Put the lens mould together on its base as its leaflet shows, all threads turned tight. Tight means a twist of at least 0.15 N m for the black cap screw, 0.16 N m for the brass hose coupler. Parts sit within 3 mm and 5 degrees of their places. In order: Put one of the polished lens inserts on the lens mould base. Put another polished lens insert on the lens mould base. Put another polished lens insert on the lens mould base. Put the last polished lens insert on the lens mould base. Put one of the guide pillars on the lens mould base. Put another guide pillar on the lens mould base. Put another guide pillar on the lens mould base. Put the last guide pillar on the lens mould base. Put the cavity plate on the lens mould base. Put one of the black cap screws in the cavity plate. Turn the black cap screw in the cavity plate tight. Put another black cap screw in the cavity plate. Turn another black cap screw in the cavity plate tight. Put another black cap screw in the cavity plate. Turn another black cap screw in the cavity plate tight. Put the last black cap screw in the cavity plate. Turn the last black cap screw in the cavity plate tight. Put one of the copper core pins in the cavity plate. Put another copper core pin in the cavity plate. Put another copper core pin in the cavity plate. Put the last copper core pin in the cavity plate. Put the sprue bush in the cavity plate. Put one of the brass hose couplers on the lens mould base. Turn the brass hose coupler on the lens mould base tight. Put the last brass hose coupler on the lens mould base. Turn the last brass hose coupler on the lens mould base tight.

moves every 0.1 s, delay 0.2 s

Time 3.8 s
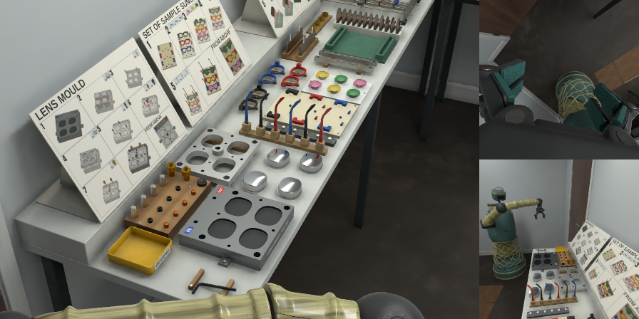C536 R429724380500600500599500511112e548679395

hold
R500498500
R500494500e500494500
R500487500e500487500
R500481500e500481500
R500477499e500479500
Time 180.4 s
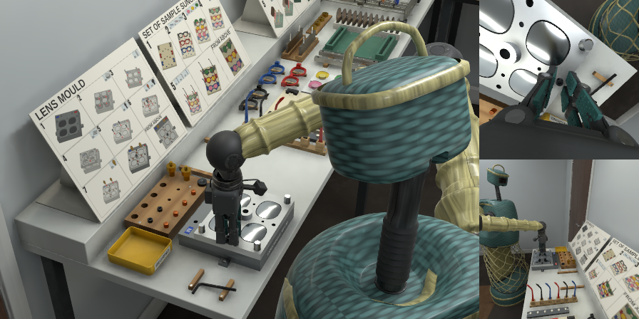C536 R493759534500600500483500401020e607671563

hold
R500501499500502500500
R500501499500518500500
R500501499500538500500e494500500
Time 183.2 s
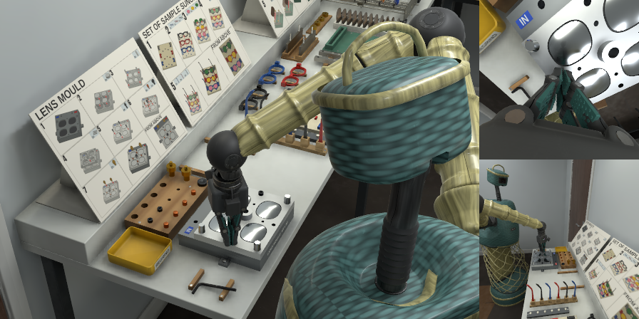C536 R493759534500600500599500516003e600648555

R499501499500553500500e487492495
R499501499500538500500
R500501499500516500500
hold
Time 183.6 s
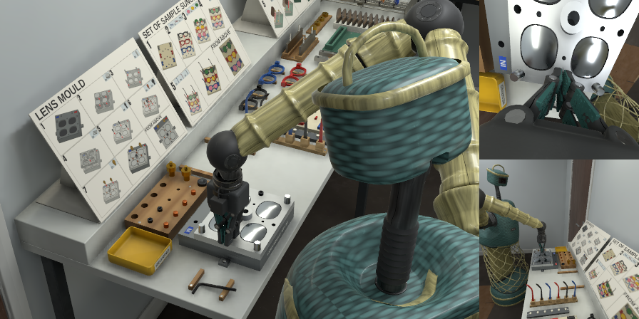C536 R493759534500600500582500442003e597642552

hold
R500501499500500500514
hold
hold
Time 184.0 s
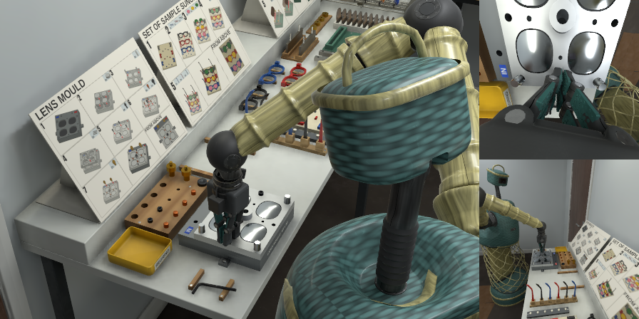C536 R493759534500600500577500437004e596640551

R500500499
R500500499501493500500e497511506
R500500499501473500500
R500501499500455500500e502522511
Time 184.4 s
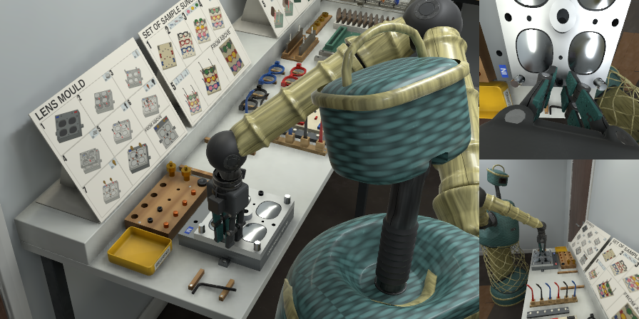C536 R493760534500600500578500438020e596640551

R500500499500447500500e504526512
R501501499500447500500e503525511
R501501499500448500500e503523510
R500500499500448500500
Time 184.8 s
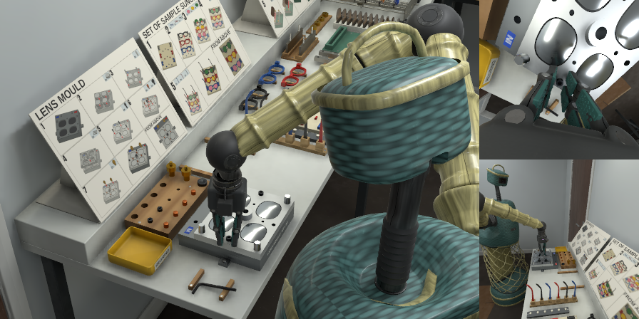C536 R492759534500600500600500498020e599645554

R500501499500448500500e500520508
R500500499500449500500e500520508
R501501499500449500500e499519507
R500500499500449500500e499517506
